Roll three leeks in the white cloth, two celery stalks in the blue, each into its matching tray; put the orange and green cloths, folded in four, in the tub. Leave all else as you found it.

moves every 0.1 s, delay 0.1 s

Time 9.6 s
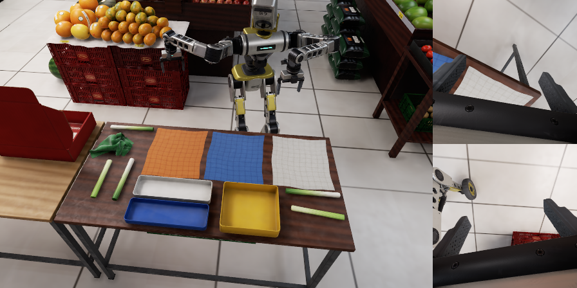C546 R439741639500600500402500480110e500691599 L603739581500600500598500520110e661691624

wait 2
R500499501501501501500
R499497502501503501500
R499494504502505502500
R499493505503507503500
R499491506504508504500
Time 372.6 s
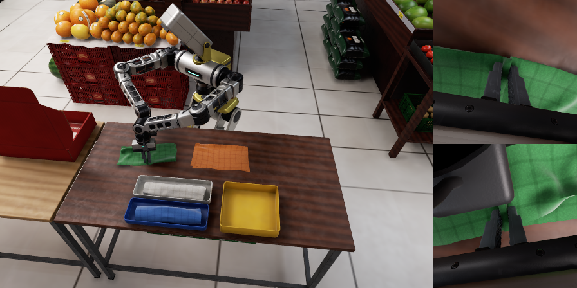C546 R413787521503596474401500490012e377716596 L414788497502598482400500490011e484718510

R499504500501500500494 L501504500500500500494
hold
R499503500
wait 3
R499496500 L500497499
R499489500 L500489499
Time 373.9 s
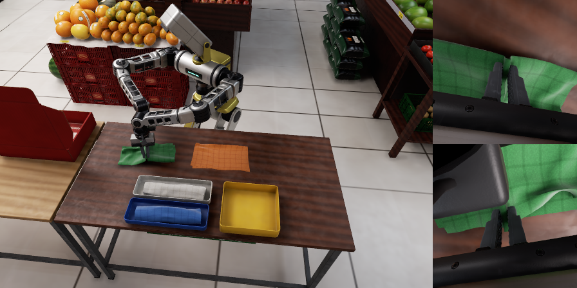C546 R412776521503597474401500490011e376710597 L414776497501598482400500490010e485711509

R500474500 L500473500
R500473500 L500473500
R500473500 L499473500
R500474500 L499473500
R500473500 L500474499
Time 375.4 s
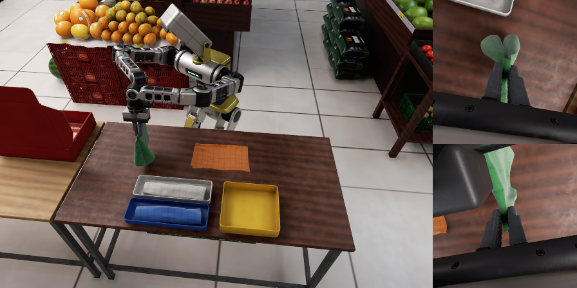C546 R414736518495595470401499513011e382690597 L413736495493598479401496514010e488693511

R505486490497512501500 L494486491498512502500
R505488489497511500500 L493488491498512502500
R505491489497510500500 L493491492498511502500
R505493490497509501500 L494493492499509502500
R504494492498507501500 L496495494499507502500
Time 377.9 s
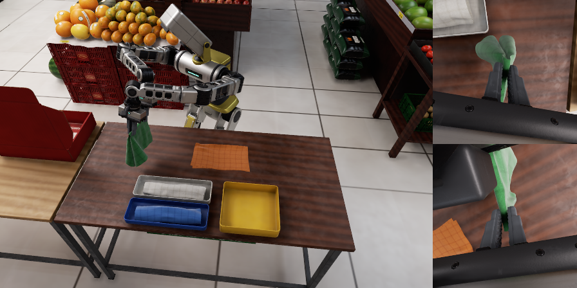C546 R417729511485593466408500540011e389685591 L408729488482596478409492541010e487692512

hold
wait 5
B499500500
B494500500
B484500500
B474500500
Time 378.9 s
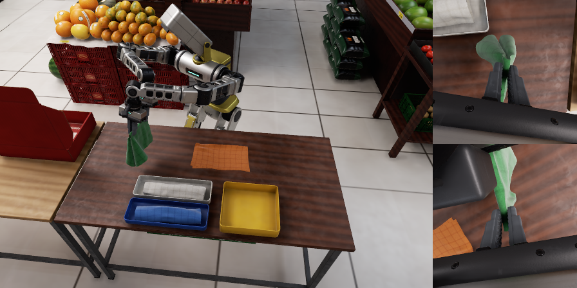C546 R418729512485593466408500540011e390685592 L409729490482596479409492541010e488692513

B464500500
B456500500
B449500500
B444500500
B439500500
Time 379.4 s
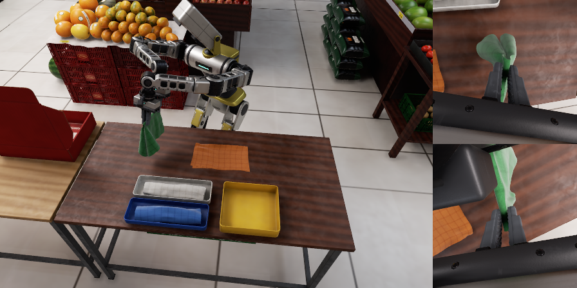C546 R432729530485593466408500540011e402685608 L423729508482596479409492541010e500692529

B435500500
B433500500
B433500499
B434500499
B437500500
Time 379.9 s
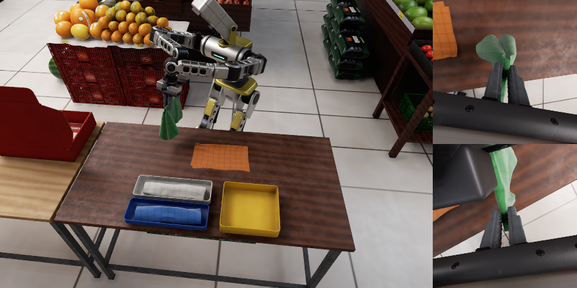C546 R456729562485593466408500540011e428685643 L447729540482596478409492542010e526692564

B441500500
B446500500
B452500500
B460500500
B468500500
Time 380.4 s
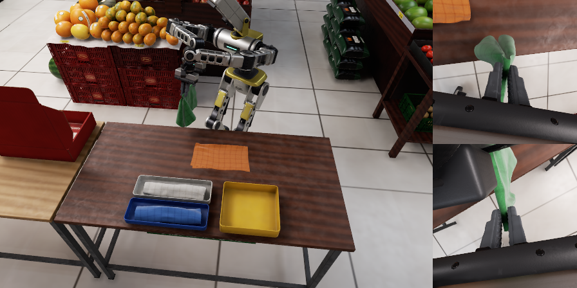C546 R473728584485593466408500540011e443685662 L463728561482596478409492542010e541692583

B477500500
B487500500
B496500501
B501500508
B501500518
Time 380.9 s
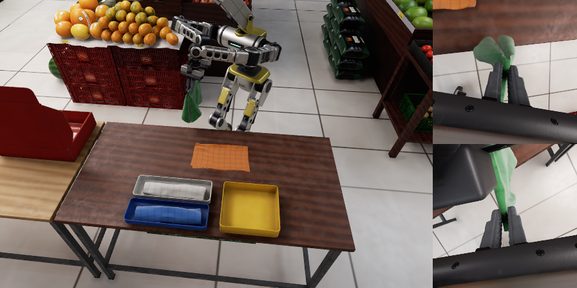C546 R478729589485593466408500539011e450685670 L469729567482596478409492541010e548692591

B500500530
R502499500 L502499499 B499500540
B499500549
B500500557
B500500564
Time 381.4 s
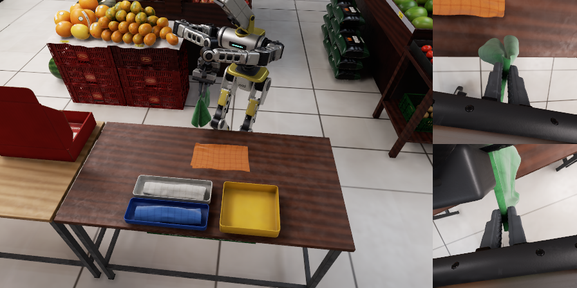C546 R497728579491593464403500524011e455685654 L491729555486596476404492525010e565692592

B500500570
R501500500 L501500500 B500500574
B500500577
B500500577
L500500500 B500500577
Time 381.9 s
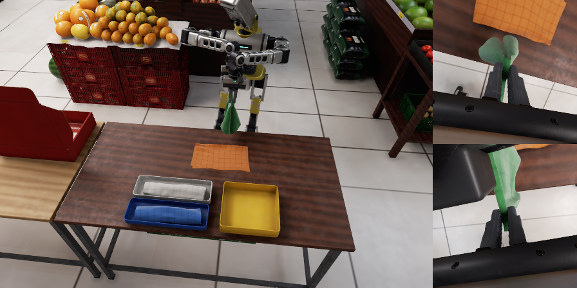C546 R531728568501593463400500495011e470685628 L533729544493596473400492497010e593692600

B500500575
B500500571
B500500565
B500500559
L499500500 B500500551
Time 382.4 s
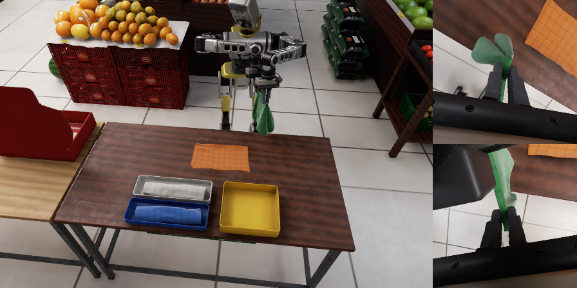C546 R565728567511593464405500469011e490685609 L572729545500596472405492471010e616692615

B500500542
R499500500 B500500532
L499500500 B500500522
R498500500 B500500511
L498500499 B503500503
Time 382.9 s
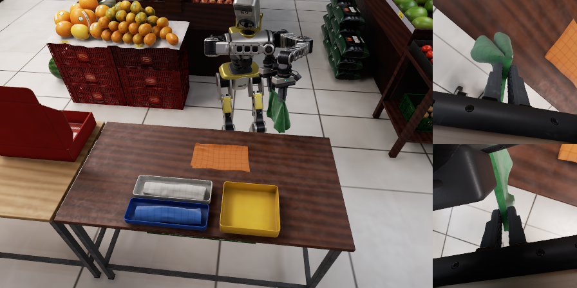C546 R578728570515593466409500459011e499685604 L588729548504596472408492461010e624692622

B511500500
B522500499
B533500500
B542500500
B550500500
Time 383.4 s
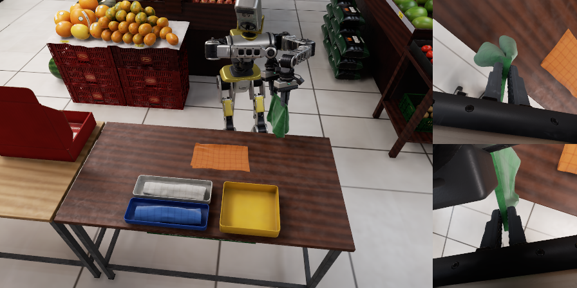C546 R580728556515593466409500459011e502685590 L590728534504596472408492461010e626692609

B557500500
B562500500
B564500500
B565500500
B565500500
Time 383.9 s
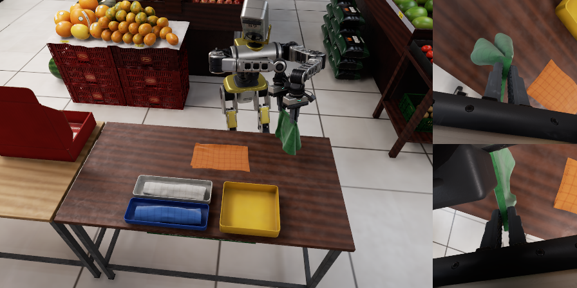C546 R586728523515593466409500459011e508685556 L596729501504596472408492461010e632692575

B563500500
B558500500
B552500500
L500499501 B544500500
B536500499
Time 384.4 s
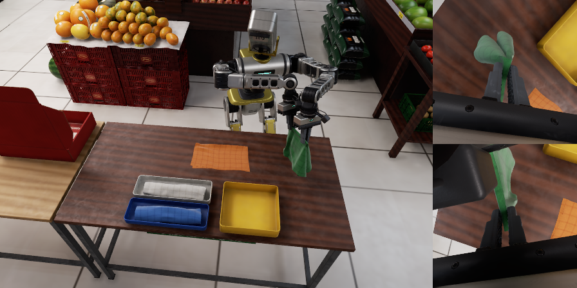C546 R592729492515593466409500459011e513685526 L602729470504596472408492461010e638692545

B526500499
B515500500
hold
hold
hold
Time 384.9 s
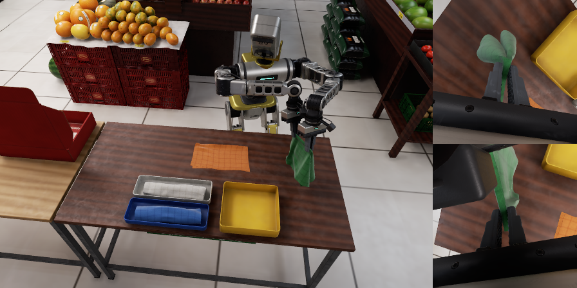C546 R593728485515593466409500459011e514685519 L603729463504596472408492461010e639692537

hold
hold
hold
hold
hold
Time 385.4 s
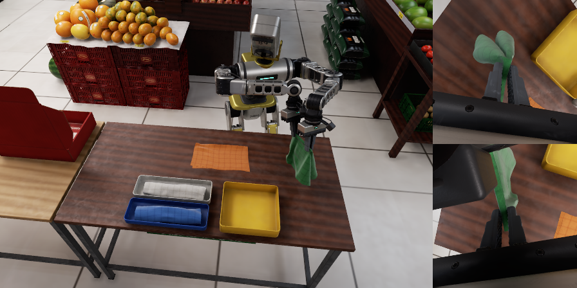C546 R593728485515593466409500459011e514685519 L603729463504596472408492461010e639692538

hold
hold
hold
hold
hold
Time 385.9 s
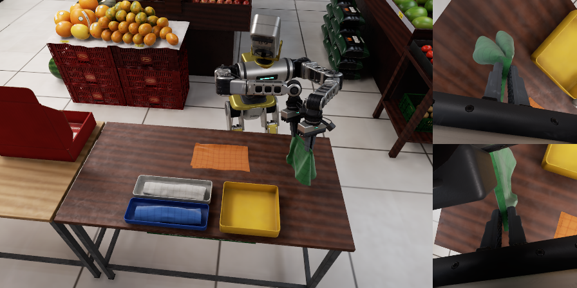C546 R593728485515593466409500459011e514685519 L603729463504596472408492461010e639692537

hold
hold
hold
hold
hold
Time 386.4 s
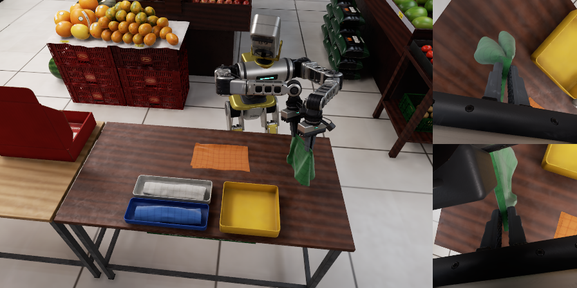C546 R593728485515593466409500459011e514685519 L603729463504596472408492461010e639692537

hold
hold
hold
hold
hold
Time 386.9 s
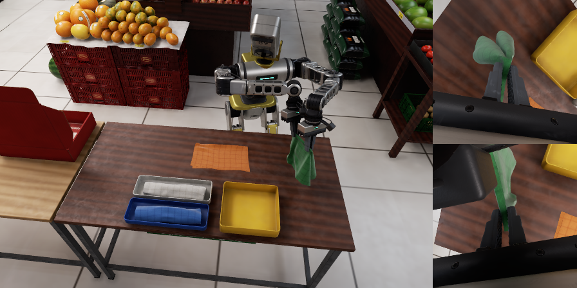C546 R593728485515593466409500459011e514685519 L603729463504596472408492461010e639692537

hold
hold
hold
hold
hold
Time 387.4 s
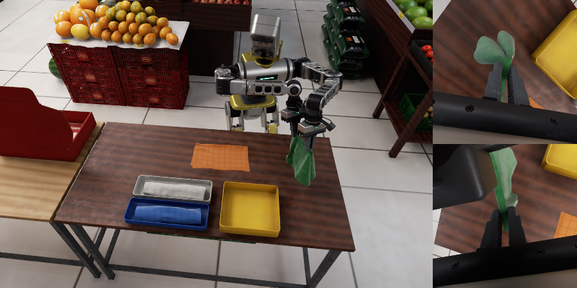C546 R593728485515593466409500459011e514685519 L603729463504596472408492461010e639692537

hold
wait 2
B504500500
B516500500
B530500500
B537500500
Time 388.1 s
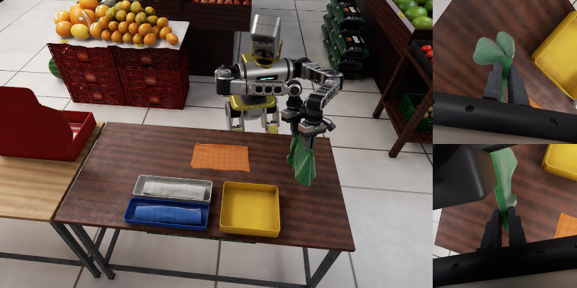C546 R593728483515593465409500459011e515685516 L603728461504596472408492461010e639692535

B533500500
B520500500
B505500496
B498500485
B498500471
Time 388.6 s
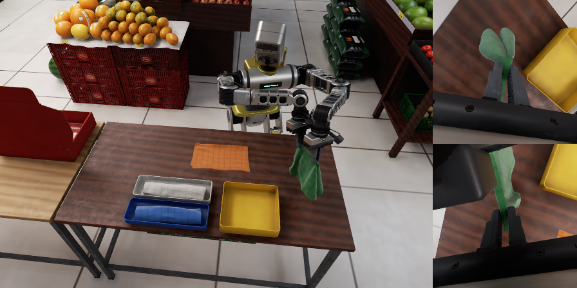C546 R595729469515593466408500460011e515685504 L604729447503596472408492462010e640692520

L499500499 B499500457
R498501499 L498501499 B500500445
B500500437
B501500431
L500500499 B501500428
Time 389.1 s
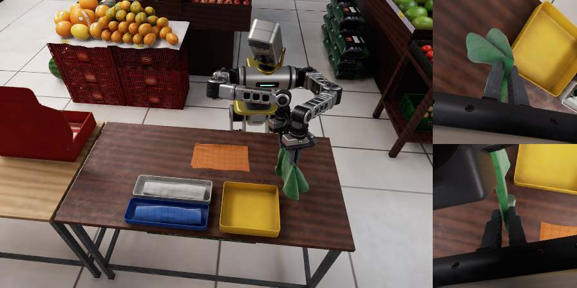C546 R573729467509593464403500476011e502685514 L579729444499596472403492478010e628692510

B500500429
B500500433
B500500440
B500500450
B500500461
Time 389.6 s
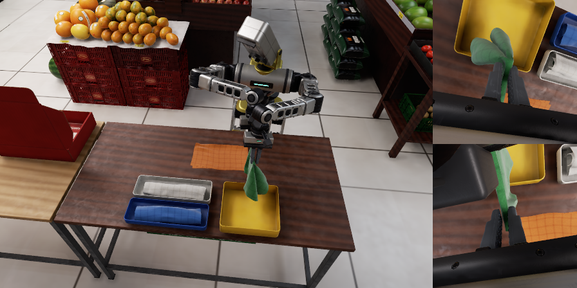C546 R538729471499593463400500504011e481685537 L537729447491596473400493506010e600692497

L501500500 B500500475
R501500500 L502500499 B500500489
R502500499
hold
hold
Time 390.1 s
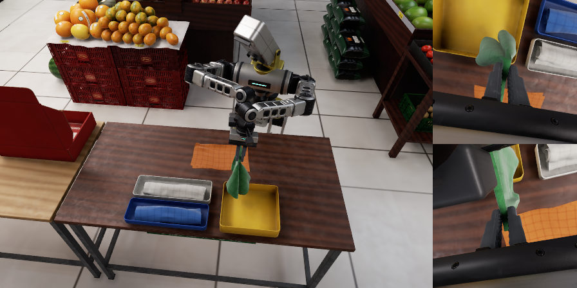C546 R530729473496593463401500510011e479685541 L528729449489596474401492512010e596692495

L500500500
hold
hold
hold
hold
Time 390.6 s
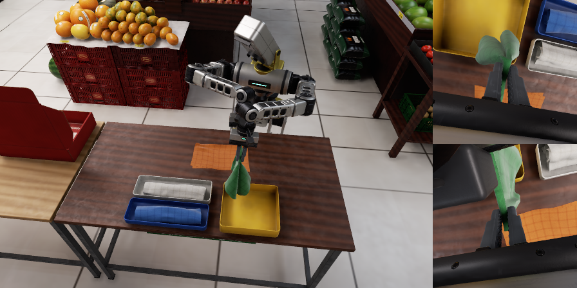C546 R530729473496593463401500510011e479685541 L528729449489596474401492512010e596692495

hold
hold
hold
hold
hold
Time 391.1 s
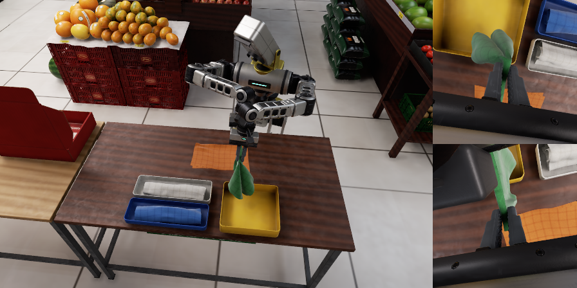C546 R530729473496593463401500510011e479685541 L528729449489596474401492512010e596692495

hold
hold
hold
hold
hold
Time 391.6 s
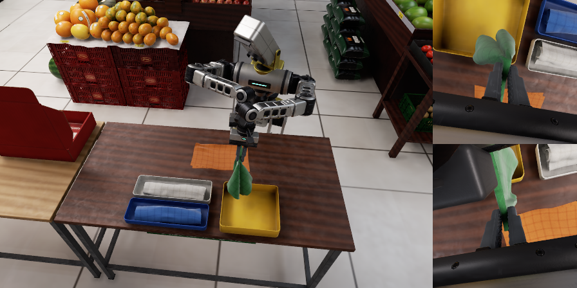C546 R530729473496593463401500510011e479685541 L528729449489596474401492512010e596692495

hold
hold
hold
hold
hold
